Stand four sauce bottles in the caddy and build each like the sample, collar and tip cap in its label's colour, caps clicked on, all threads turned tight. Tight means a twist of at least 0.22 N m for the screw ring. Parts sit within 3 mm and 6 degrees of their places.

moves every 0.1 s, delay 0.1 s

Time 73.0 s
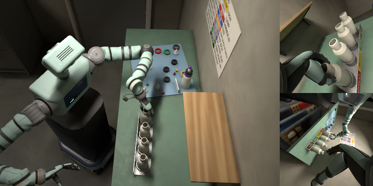C557 R424768306576553462544500590081t513490603i518589604m503590605e317761327 L512791403500600500424500565045t512490605i521433605m505432606e513756491

Lm500489500
hold
hold
hold
hold
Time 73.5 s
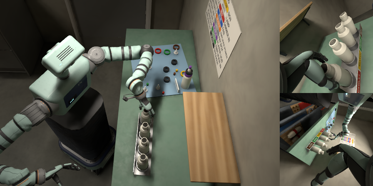C557 R424768306576553462544500590081t513490603i518589604m503590605e317761327 L512791403500600500424500565067t512501604i520421605m505421606e513756491

L500491502500499500500t500499500
L500481502500497499500
L501476506500492499500
L505475514500487500500
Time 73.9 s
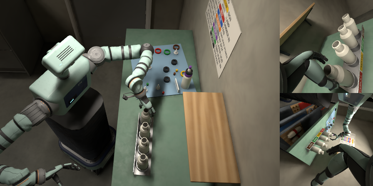C557 R424768306576553462544500590081t513490603i518589604m503590605e317761327 L512784404500600500420500561066t512500604i520421605m505421606e513751490

L510481523500484500500
L515490530500482500500
L519496534500482500500
L520498536500482500500
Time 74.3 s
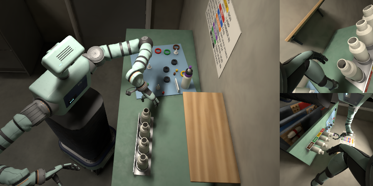C557 R424768307576553462544500590081t513490603i518589604m503590605e317761327 L519779416500600500407500538066t512500604i520421605m505421606e511743499

L521501537500482500500
L523503537501482500500
L524503539501481500500
L525504541500481500500
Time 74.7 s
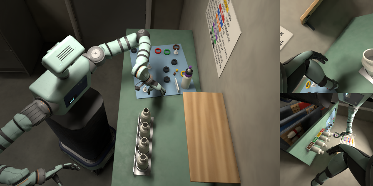C557 R424768307576553462544500590081t513490603i518589604m503590605e317761327 L530781435500600500400500506066t512500604i520421605m505421606e506740510

L527505543500482500500
L528506544501483500500
L527507545501484499500
L527507546500485499500
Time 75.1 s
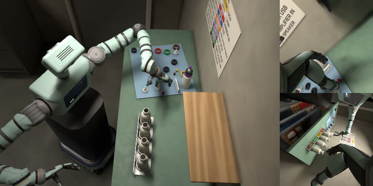C557 R424768307576553462544500590081t513490603i518589604m503590605e317761327 L542784451500600500401500484066t512500604i520421605m505421606e500739521

L528507546500486500500
L527507546501487500500
L526507546501488499500
L526508546500489499500
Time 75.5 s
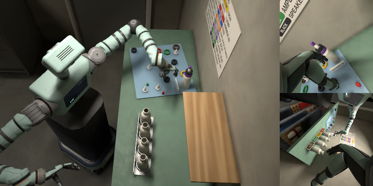C557 R424768307576553462544500590081t513490603i518589604m503590605e317761327 L554788472500600500407500464066t512500604i520421605m505421606e494737528

L525508547500491499500
L524508547500492499500
L523508548500493499500
L521508548501495500500
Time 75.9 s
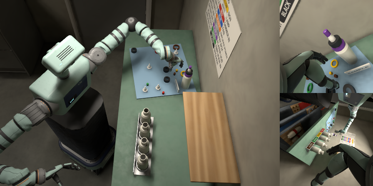C557 R424768307576553462544500590081t513490603i518589604m503590605e317761327 L567793495500600500413500451066t512500604i520421605m505421606e490737532

L520509548501497500500
L519509549500497499500
L517509550
L515509550
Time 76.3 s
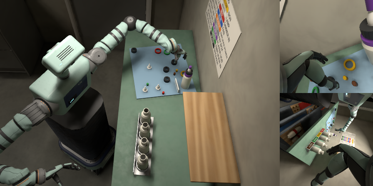C557 R424768307576553462544500590081t513490603i518589604m503590605e317761327 L576797517499600500415499448066t512500604i520421605m505421606e488737534

L512509550500502499500
L510510551500503499500
L507511552500504499500
L504511552501505500500
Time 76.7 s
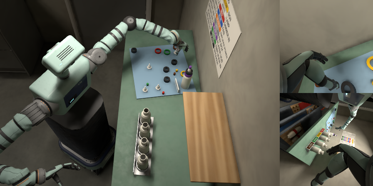C557 R424768307576553462544500590081t513490603i518589604m503590605e317761327 L580801537500600499413500451066t512500604i520421605m505421606e487739535

L501512551501506500500
L497514550500507499500
L493514548500508499500
L490515545500509499500
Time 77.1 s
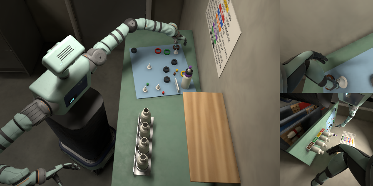C557 R425768307576553462544500590081t513490603i518589604m503590605e317761327 L579808560500600499408499461066t512500604i520421605m505421606e488745535

L490516534501508499500
L493514520501506500500
L496509509
L498503502
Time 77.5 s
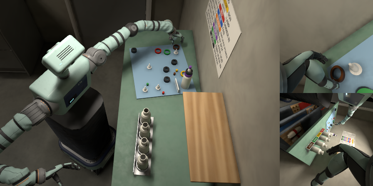C557 R425768307576553462544500590081t513490603i518589604m503590605e317761327 L577814570500600500405500469066t512500604i520421605m505421606e490753535

hold
hold
hold
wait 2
L499501499
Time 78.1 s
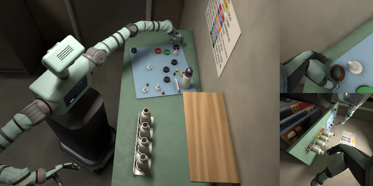C557 R425768307576553462544500590081t513490603i518589604m503590605e317761327 L577815570500600500405500469066t512500604i520421605m505421606e489753536

L499503499
L500504499
L500503499
L500503499
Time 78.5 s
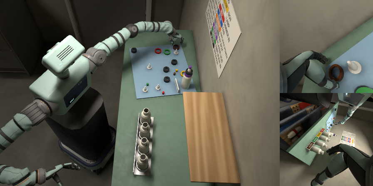C557 R425768307576553462544500590081t513490603i518589604m503590605e317761327 L577817570500600500405500469066t512500604i520421605m505421606e490754535

L499504500
L499504500
L499504500
L499503500
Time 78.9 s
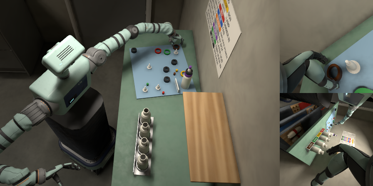C557 R425768307576553462544500590081t513490603i518589604m503590605e317761327 L577819570500600500405500469066t512500604i520421605m505421606e491756535

L499503500
L499504500
L499504500
L499504500
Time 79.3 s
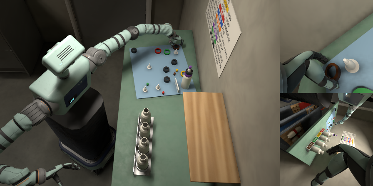C557 R425768307576553462544500590081t513490603i518589604m503590605e317761327 L577822570500600500405500469066t512500604i520421605m505421606e491758534

L499503500
L499503500
L499503500
L499502500
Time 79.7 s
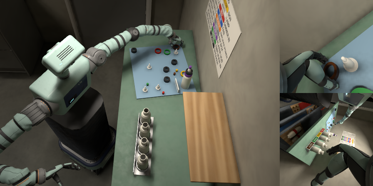C557 R425768307576553462544500590081t513490603i518589604m503590605e317761327 L577824570500600500405500469066t512500604i520421605m505421606e491760533

L499501500
L499502500
L499503500
L498504500
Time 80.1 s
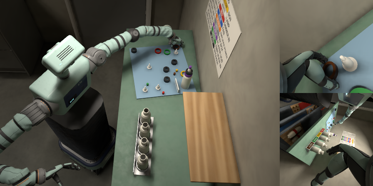C557 R424768307576553462544500590081t513490603i518589604m503590605e317761327 L577825570500600500405500469066t512500604i520421605m505421605e492762533

L499499500
Lm500501500
Lm500501500
hold
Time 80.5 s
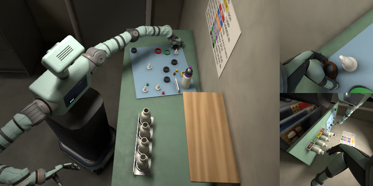C557 R425768307576553462544500590081t513490603i518589604m503590605e317761327 L577825570500600500405500469066t512500604i520421605m505421605e492761533

hold
hold
L498498500t500495500i500505500m500505500
hold
Lt500495500i500505500m500505500
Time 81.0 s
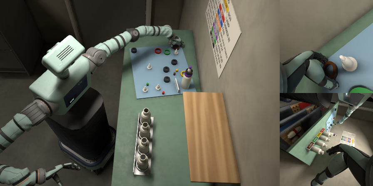C557 R425768307576553462544500590081t513490603i518589604m503590605e317761327 L577825570500600500405500469059t512496604i520425605m505424605e491761533

Lt500495500i500505500m500505500
Lt500495500i500505500m500505500
Lt500496500i500505500m500505500
Lt500496500i500505500m500505500
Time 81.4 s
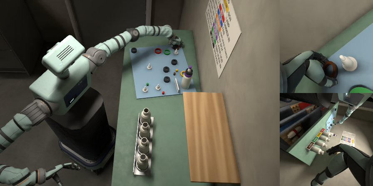C557 R425768307576553462544500590081t513490603i518589604m503590605e317761327 L577825570500600500405500469049t512492604i520430605m505430605e491761533

L499498500t501500500i500502500m500505500
Li500501500m500500501
Lt500493500i500502500m500501500
Lt500485499i499506500m500504499
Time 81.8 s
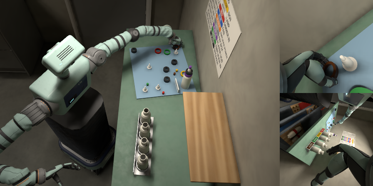C557 R425768307576553462544500590081t513490603i518589604m503590605e317761327 L577825570500600500405500469048t513492605i520432605m505432605e491761533

L499497500t500482498i499508499m500507498
L499488500500499499500
L500476497500497499500t501483497i499510498m500509498
L502464488500494500500i499509499
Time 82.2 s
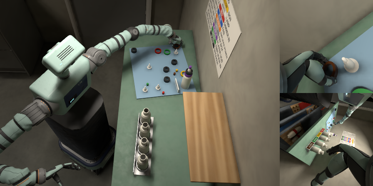C557 R425768307576553462544500590081t513490603i518589604m503590605e317761327 L578820569501600500406501467045t512489605i520433605m505432605e490756535

L505454478500492500500
L504455463499491500500
L501461450499491501500
L497468443500492500500
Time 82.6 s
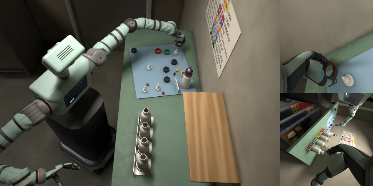C557 R425768307576553462545500590081t513490603i518589604m503590605e317761327 L579802554500600500411500455044t513489604i520433605m505432605e487740536

L494473440500493500500
L491477438499494500500
L489480437499496500500
L486483436499497501500
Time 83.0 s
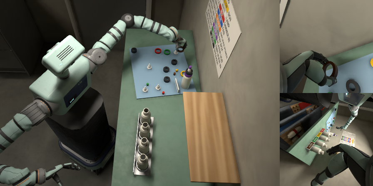C557 R425768307576553462545500590081t513490603i518589604m503590605e317761327 L575791523501600501415501447044t513489604i520433605m505432605e485734536

L484485436
L484487436
L484488441499500501500
L489492463
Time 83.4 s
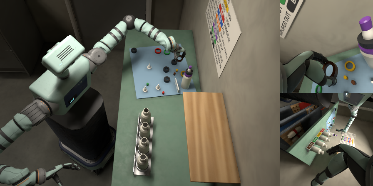C557 R425768307576553462545500590081t513490603i518589604m503590605e317761327 L569786500501600501416502446044t513489604i520433605m505432605e489736533

hold
hold
hold
hold
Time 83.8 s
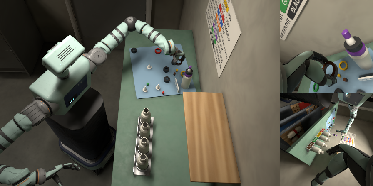C557 R424768307576553462544500590081t513490603i518589604m503590605e317761327 L568785497501600500416500446044t513489604i520433605m505432605e490737532

hold
L492495472500501501500
L485490445500502501500
L482488437500503500500e523507476
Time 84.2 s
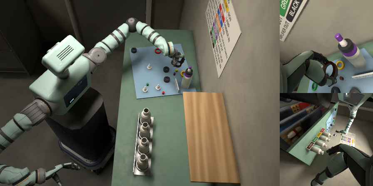C557 R425768307576553462545500590081t513490603i518589604m503590605e317761327 L564783481500600500415500448044t513489604i520433605m505432605e494739528

L480489437500505500500e523506473
L478489438500506500500
L477490439499507500500
L477490439499509500500
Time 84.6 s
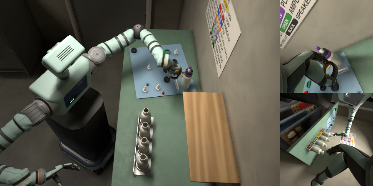C557 R424768307576553462545500590081t513490603i518589604m503590605e317761327 L555780457500600500411500455044t513489604i520433605m505432605e504741515

L477491439500510501500
L477492439500511501500
L476492439499512500500
L476492440499513500500
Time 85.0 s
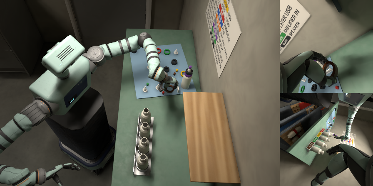C557 R424768306576553462545500590081t513490603i518589604m503590605e317761327 L545776429500600500405500470044t513489604i520433605m505432605e511741496

L475492441499514500500
L475493441499516500500e505504453
L475494440499517500500e502508451
L475494440499518500500e499511450
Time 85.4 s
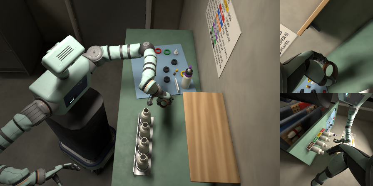C557 R424768306576553462545500590081t513490603i518589604m503590605e317761327 L532773398500600501400500497044t513489604i520433605m505432605e513741474

L475495441499519500500e496514452
L475496441499520500500e492515452
L475496441499521500500e488515453
L475498441498523500500
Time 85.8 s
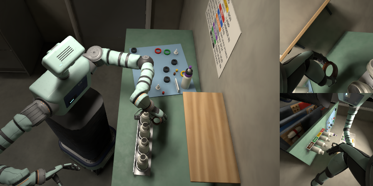C557 R424768306576553462545500590081t513490603i518589604m503590605e317761327 L522772375499600501403499524044t513489604i520433605m505432605e509746452

L475499442498524500500
L475501442498525500500
L476504443498526499500t500483497i500509499
L480509451498524499500
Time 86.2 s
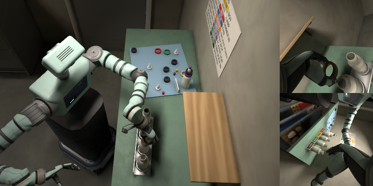C557 R424768306576553462545500590081t513490603i518589604m503590605e317761327 L510773348499600501419499558044t512489604i520433605m505432605e499750433

L485512461498520499500
L492514477498515499500
L498513492498509500500
L501507500498504500500
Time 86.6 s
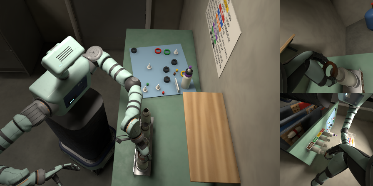C557 R424768306576553462545500590081t513490603i518589604m503590605e317761327 L506779336500600501434499575044t512489604i521433605m506432605e493754426

hold
hold
hold
L500498502500500500500
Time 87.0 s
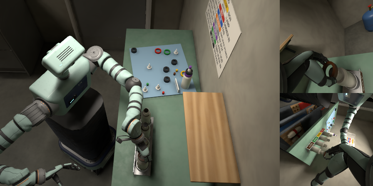C557 R424768306576553462544500590081t513490603i518589604m503590605e317761327 L506780336500600500435500576044t512489604i521433605m506432605e494755427

hold
Lt502483498
L499499503
L499501504
L500503503
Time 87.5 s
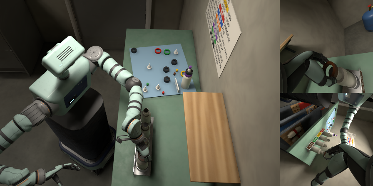C557 R424768306576553462544500590081t513490603i518589604m503590605e317761327 L506780336500600500435500576044t512490604i521433605m506432605e494755427

L500503502
L499503502
L499504502
L499504502
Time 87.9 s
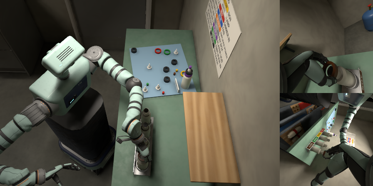C557 R424768306576553462544500590081t513490603i518589604m503590605e317761327 L506783337500600500435500576044t512490604i521433605m506432605e494756428

L499504502
L500504501
L500504501
L499504502
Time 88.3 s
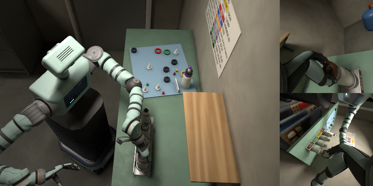C557 R424768306576553462544500590081t513490603i518589604m503590605e317761327 L506785336500600500435500576044t512490604i521433605m506432605e494758428

L499504502
L500504502
L500504502
L499504502
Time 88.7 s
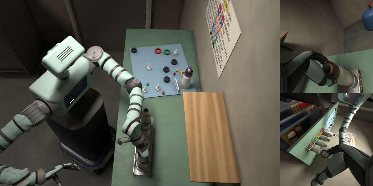C557 R424768306576553462544500590081t513490603i518589604m503590605e317761327 L506788337500600500435500576044t512490604i521433605m506432605e494759428

L499504502
L500503502
L500503501
L499502501
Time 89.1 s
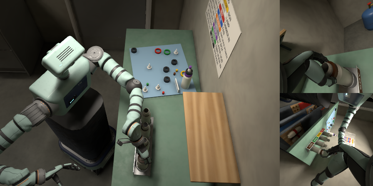C557 R424768306576553462544500590081t513490603i518589604m503590605e317761327 L506791336500600500435500576044t512490604i521433605m506432605e494761428

L499501502
L500501502
hold
hold
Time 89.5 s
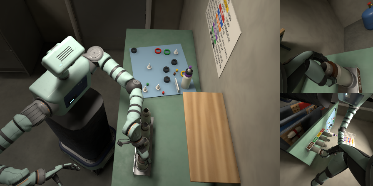C557 R424768306576553462544500590081t513490603i518589604m503590605e317761327 L506791336500600500435500576047t512491604i521432605m506431605e494761428

Lt501490499i499505499m500505499
Lt500498500i500501500m500501500
Lt500501500i500499500m500499500
Lt500501500i500498500m500498500
L499499502t500502500i500498500m500498500
Lt500502500i500497500m500497500
Lt500507500i500493500m500493500
Lt500508500i499491500m500492500
hold
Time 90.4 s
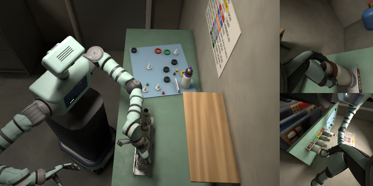C557 R424768306576553462544500590081t513490603i518589604m503590605e317761327 L506791337500600500435500576057t512496605i521426605m506426605e494761428

Lt500503500
hold
hold
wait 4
L500494501
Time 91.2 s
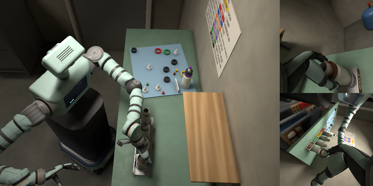C557 R424768306576553462544500590081t513490603i518589604m503590605e317761327 L506791337500600500435500576066t512500604i520421605m506421605e494761428

L500485501
L500476505501501500500
L504471513501503500500
L509472524500504500500
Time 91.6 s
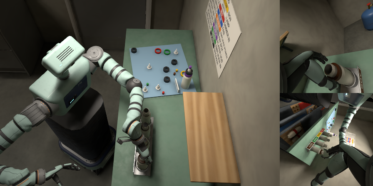C557 R424768306576553462544500590081t513490603i518589604m503590605e317761327 L507781340500600501437500578066t512500604i520421605m506421605e496757429

L515478540499505500500
L521486553500505500500
L523493560501505501500
L522498561501505501500
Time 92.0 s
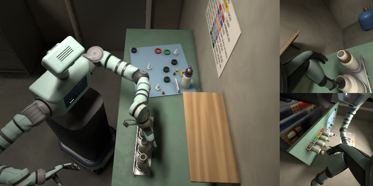C557 R424768307576553462544500590081t513490603i518589604m503590605e317761327 L517776363500600500443500582066t512500605i520421605m506421605e508759448

L520502562501505501500
L519506562501504501500
L519508562501503501500
L519510562501503501500
